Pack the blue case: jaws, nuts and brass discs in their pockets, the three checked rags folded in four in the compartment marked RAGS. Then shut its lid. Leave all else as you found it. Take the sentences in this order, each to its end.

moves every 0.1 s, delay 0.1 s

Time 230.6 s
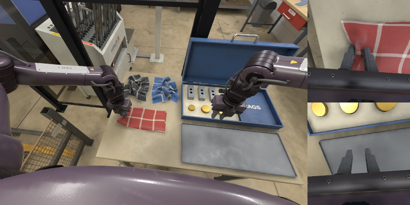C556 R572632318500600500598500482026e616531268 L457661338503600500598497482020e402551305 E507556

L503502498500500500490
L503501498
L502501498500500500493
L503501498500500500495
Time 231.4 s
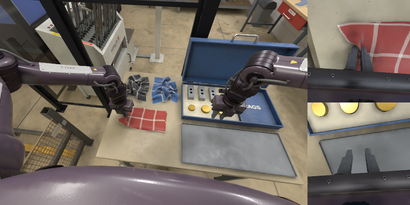C556 R572632318500600500598500482026e616531268 L460661337503600500598497482007e403552305 E507556

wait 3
L500502499
hold
hold
L501500498
L503498498
L505495498500500501500
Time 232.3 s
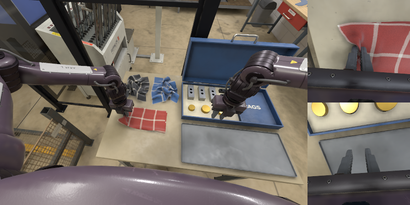C556 R572632318500600500598500482026e616531267 L460661337503600500598497482006e404552306 E507556

L507491498
L510487497500500501490
L512485496
R500499499 L513484497500499501500
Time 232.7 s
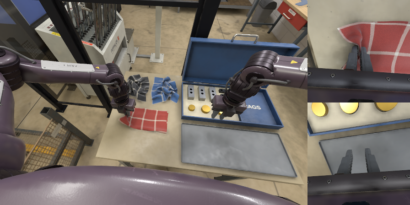C556 R572632318500600500598500482026e616531267 L464657336502600500598498482006e406550307 E507556

L512484497
L512486497500500501500
L510488497
L508490497
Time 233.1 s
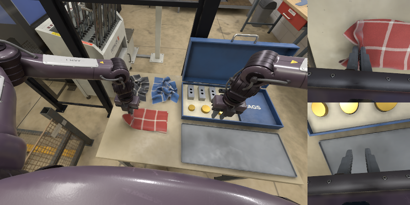C556 R572632318500600500598500482026e616531267 L469651335500600500598500483004e409547308 E507556

L506492498
L504494498
L502496499
L500498499500500501500
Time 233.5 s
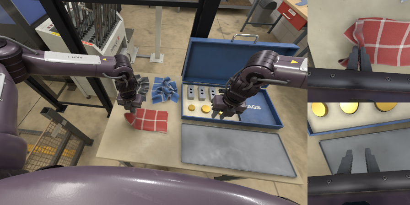C556 R572632318500600500598500482026e616531267 L472648335500600500598500483004e410546309 E507556

hold
L500499499
hold
hold
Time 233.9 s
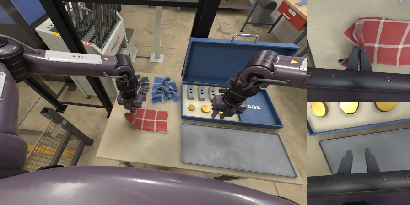C556 R572632318500600500598500482026e616531267 L472647335499600500598501483004e411546309 E507556

L501498499
L503496498501500501500
L506492498501500503500
L508489497501500504500
L511487497501500504500
